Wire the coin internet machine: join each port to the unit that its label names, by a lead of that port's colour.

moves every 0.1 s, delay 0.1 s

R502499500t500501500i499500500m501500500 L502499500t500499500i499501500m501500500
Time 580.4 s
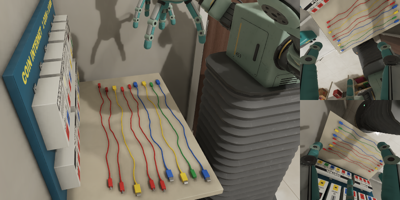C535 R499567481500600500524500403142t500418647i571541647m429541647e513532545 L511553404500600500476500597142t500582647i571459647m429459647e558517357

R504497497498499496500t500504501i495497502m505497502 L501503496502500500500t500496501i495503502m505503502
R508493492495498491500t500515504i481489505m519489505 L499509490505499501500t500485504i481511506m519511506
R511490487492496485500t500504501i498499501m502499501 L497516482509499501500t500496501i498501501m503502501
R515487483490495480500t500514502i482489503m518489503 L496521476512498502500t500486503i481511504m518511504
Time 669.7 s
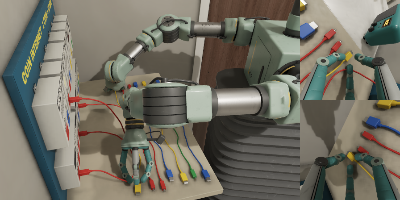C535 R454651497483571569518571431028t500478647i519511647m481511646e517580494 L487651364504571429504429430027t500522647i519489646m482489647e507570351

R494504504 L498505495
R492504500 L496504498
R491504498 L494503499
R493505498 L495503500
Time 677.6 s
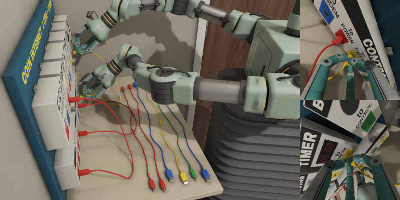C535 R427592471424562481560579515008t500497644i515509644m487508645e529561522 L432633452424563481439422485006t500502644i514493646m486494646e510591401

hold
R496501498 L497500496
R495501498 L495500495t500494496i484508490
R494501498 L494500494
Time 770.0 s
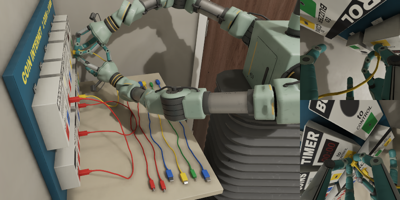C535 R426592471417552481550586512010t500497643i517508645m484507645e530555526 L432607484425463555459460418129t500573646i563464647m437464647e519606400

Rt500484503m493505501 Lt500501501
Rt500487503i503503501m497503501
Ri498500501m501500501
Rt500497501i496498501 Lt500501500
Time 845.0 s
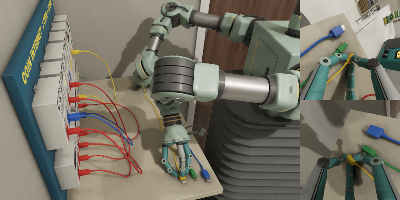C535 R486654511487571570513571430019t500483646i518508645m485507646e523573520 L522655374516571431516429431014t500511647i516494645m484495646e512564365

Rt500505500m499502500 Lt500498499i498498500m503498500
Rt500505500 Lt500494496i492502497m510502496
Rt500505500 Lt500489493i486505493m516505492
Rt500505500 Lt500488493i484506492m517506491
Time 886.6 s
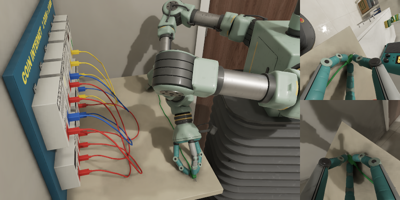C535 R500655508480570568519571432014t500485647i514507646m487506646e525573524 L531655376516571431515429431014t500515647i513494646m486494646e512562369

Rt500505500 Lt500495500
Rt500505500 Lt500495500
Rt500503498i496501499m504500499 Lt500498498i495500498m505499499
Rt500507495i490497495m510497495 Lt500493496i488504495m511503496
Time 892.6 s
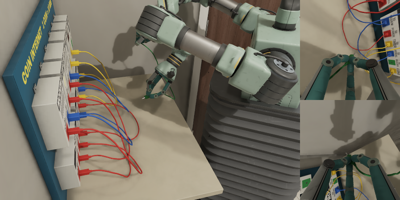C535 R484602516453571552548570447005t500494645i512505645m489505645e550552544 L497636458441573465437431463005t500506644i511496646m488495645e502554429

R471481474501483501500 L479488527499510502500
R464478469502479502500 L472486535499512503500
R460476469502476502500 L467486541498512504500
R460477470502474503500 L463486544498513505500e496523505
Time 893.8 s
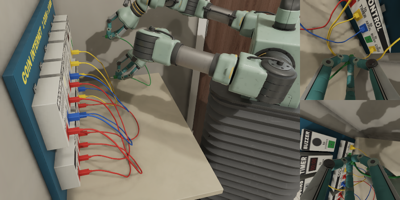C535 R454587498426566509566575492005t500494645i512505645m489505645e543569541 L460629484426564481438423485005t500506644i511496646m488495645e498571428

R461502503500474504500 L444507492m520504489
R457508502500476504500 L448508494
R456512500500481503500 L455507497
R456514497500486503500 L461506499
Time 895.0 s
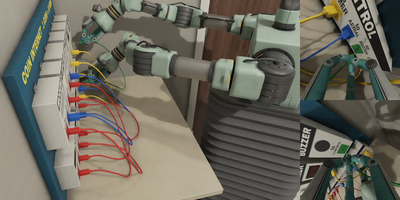C535 R428593497424562481560578515005t500494645i512505645m489505645e536579530 L431633483424562481439422485004t500505644i511496646m487496645e497583427

hold
hold
L502498499
R503498499m521497489
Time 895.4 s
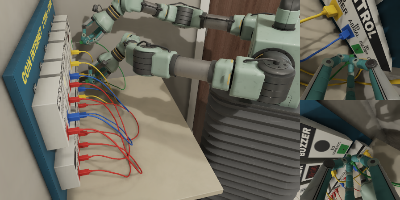C535 R428593497424562481560578515005t500494645i512505645m489505645e536579530 L431633483424562481439422485004t500505644i511496646m487496645e497583427

hold
hold
hold
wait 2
R497499498502501498500 L499499498500499501500
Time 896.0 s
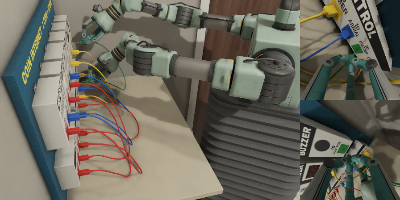C535 R428593496424562481560578515005t500494645i512505645m489505646e536579530 L431633483424562481439422485004t500505644i511496646m487496645e497583427

R494499497503502497500 L497499497499499502500
R491498496 L494500497
R491498495502501498500 L492499496
R492498496 L492499496
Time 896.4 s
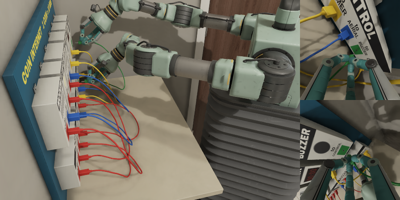C535 R426593496425564483562577516005t500494645i512505645m489505646e535577526 L430633482423561480441421485004t500505644i511496646m487496645e497583428

R493499496 L493498497
R494499497 L494498497
R495499497 L494498497
R495499498m520496488 L495499496
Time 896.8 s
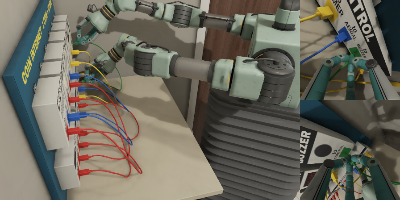C535 R423593495426565484563576516005t500494645i512505645m489505646e533575521 L427633482423561480441421486004t500505644i511496646m487496645e497584428

R496499497 L495499496
R497500498
R498500498
hold
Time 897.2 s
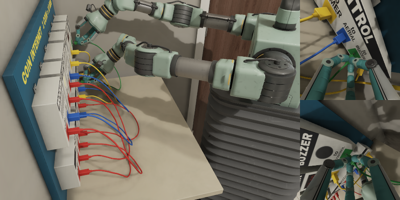C535 R422593495426565484563576516005t500495644i512506645m489506645e532574519 L426633481423561480441421486004t500505644i511496646m488496645e497584428

hold
hold
hold
hold
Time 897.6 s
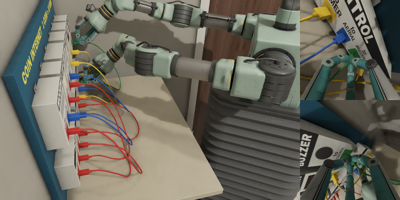C535 R422593495426565484563576516005t500495644i512506645m489507645e532574518 L426633481423561480441421486004t500505644i511496646m488496645e497584428

L498499497
R498500496 L497499496
R497500496 L495499495
R496500495 L493499495
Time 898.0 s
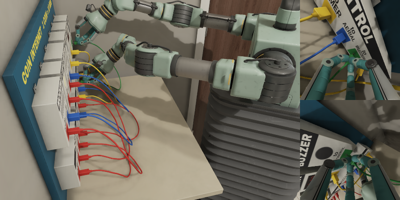C535 R422593495426565484563576516005t500495644i512506645m489507645e532574518 L426633481423561480441421486003t500504644i511496646m487496645e497584428

R496501495 L491499494
R496501495 L491499494
R495501495 L491499493
L491500493
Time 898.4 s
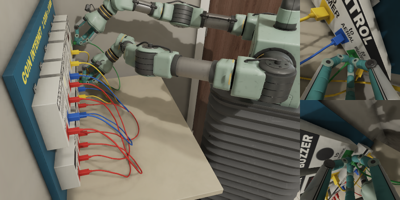C535 R421593495426565484563576516005t500496644i512507645m489507645e531573515 L425633481423561480441421486003t500504643i511495646m488495645e497584429

hold
hold
hold
hold
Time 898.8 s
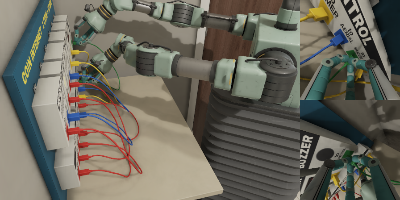C535 R420593495426565484563576516005t500496644i512507645m489507645e531573513 L424633481423561480440421486003t500503642i511495646m488495645e497584429

R498501497t500502499i475492485m524491485 L496500495t500493496i480510488m520509489
R499500498i475491484m525491484 L498499497500499501500t500492495i479511487m520510488
R500500499500500501500 L499499498
R501500499500500502500i481492489m519492489 L500498498500499502500
Rt500501500i493498497m507498497 L500498498500499503500t500499498i485507491m515507492
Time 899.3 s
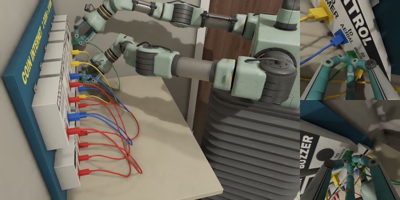C535 R420593495426565484563576516004t500497643i512507645m489507645e531573514 L424633481423561480441421486002t500502642i511495646m488495645e497585429

R501500498499500503500t500499500i500501500m500501500 Lt500510502i497500497m504500498
R500500498499500503500t500498500i501501500m498501500 L499499497499500503500t500517504i506495501m496495501
R501500498499500503500t500496500i502501500m498501500 L499499497499500503500t500517504i507493501m494494501
Rt500495501i503502500m497502500 Lt500510503i506494502m494495502
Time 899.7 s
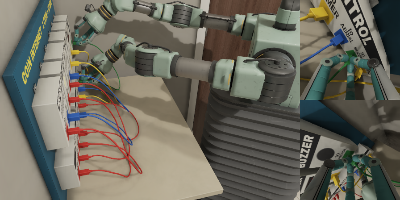C535 R420593495424563483561577516008t500496643i514508646m487509646e532575517 L424633481422559480443419485011t500511644i513494645m487494645e497585429

Rt500486502i506504500m494503500 Lt500503501i503497501
Rt500487503i506503501m494503501 Lt500502501i501500500m499499500
Rt500491502i502501501m498500501 Lt500503501
Ri499499501
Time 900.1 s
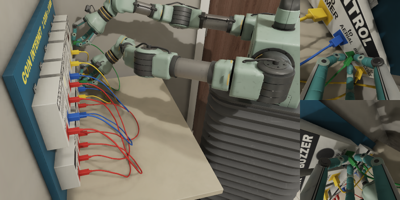C535 R420593494423562483560578516024t500483646i519511646m482511646e532576519 L423633480421557479444418486025t500519646i518489647m481489647e497585429

Rt500498500
Rt500497501
hold
R504498500499500501500t500497501 L504498500t500503501
R508498501498499501500 L508498501500501501500
R512499503497499502500t500497501 L512500502500501502500
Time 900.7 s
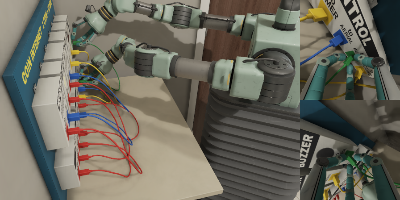C535 R420593495423562483560579516024t500481646i518510647m482510647e532576519 L424633481421557479444418486025t500520646i518490647m482489646e497585429

R518502504498499503500 L516502502500501503500t500500501
R519504504498499504500t500505500i495497500m504498500 L517504502500501503500t500494499i496502500m503502500
R518506504498500506500 L515505502499501503500t500493499
R513506502498500508500t500506500i495497500m504497500 L511504501499500504500t500493499i496502500m503502500
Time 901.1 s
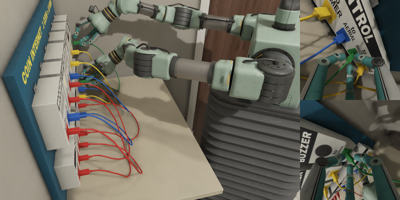C535 R424594496422559481558580514024t500479647i517510647m483510647e535579526 L427634481419556480446417487025t500521647i517490647m482490646e497585428

R508505500498500509500t500506500i495497500m504497500 L506504501499500505500t500495500i495502500m504502500
R504503499498500510500t500506500i495497500m504497500 L504503500498500507500t500496500i496502500m504502500
R502502499497500511500t500506500i495497500m505498500 L502502499498500510500t500495500i495503500m504502500
R501502499497500512500t500500499i495497500m505498500 L502501499497500511500t500501500i495503500m504502500
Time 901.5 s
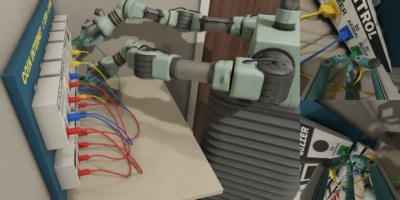C535 R426595496417552480551585512010t500487647i511506647m488507647e538585533 L429635482417551480450414488013t500514647i512493647m487492646e497587428

R501501499497500513500i495497499m505498500 L501501499497500513500t500501500i495503500m504502500
R501500499497500513500i494497499m505497499 L501500499497500513500i495503499m504503500
R500498499497500514500i498499499m506497499 L500498499497500513500i495503499m504503500e506507510
R499497498497499512500t500504499i493496496m507497497 L500496498497500511500i495503500m504503500
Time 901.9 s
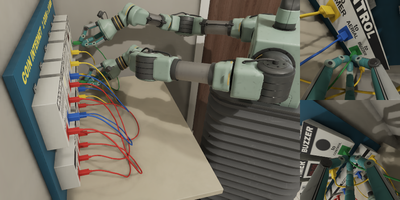C535 R426596496411541479540591510005t500487646i508504648m491505648e540592536 L429635482411540478461409490006t500514647i508496647m491495647e498590430

Rt500506498i490495494m509495495 L499496498i494503500m501500500
Lt500496499i494503497m505502498
L498498497500500502500t500489495i486508490m514508491
Rt500503499 Lt500484491i478512483m522512485
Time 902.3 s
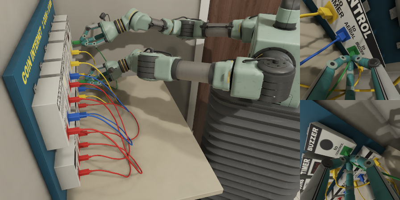C535 R426595497408531477530595507002t500490645i508502647m492503647e542597538 L429635482408532478469405493005t500513647i507496649m491495648e499590431

Lt500485491i475513481m524513483
Lt500488493i479511485m520511486
Lt500493497i484508490m515508491
R498498497 L498498497t500498499i490505494m510505495
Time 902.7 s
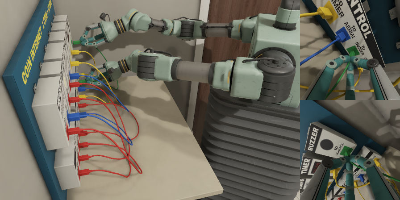C535 R426595497408531477530595507001t500491646i508502647m492503647e542597538 L429635482408531478470405493000t500508644i507497648m492496647e499591431

R497498496 L497498496
R495499496 L494498494
R493500495 L490498492t500497499m509505495
R491500494 L487498490
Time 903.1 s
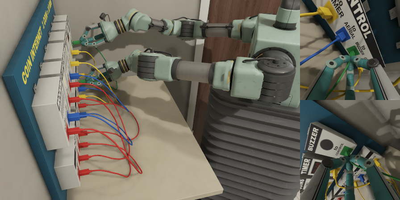C535 R426595497408531477530595507001t500491645i508502647m492503647e542597537 L429635482407531478470405493001t500509645i507497648m492496647e499591431

R489501494 L483498489t500496499i488506494m510506495
R488502493 L481499488t500496498i487507493m512507494
R486502493m509496496 L479499488t500495498i486508492m513508493
R486503493t500504498i488495494m510495495 L478499488i485509491m514508492
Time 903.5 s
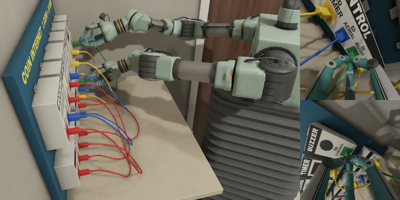C535 R426595497408530477530595507001t500491645i508503647m492504647e541597536 L428635482407531479470405493001t500508645i507496648m492495647e499591431

R485503493i487494493m511494494 L479498488t500494497i484510490m515509491
Rt500505497i486493492m512494493 Lt500494497i483510489m516510491
Rt500506497i485493492m513493493 Lt500493497i482511489m517511490
Rt500507497i484492491m514492492 Lt500493496i481512487m518512489
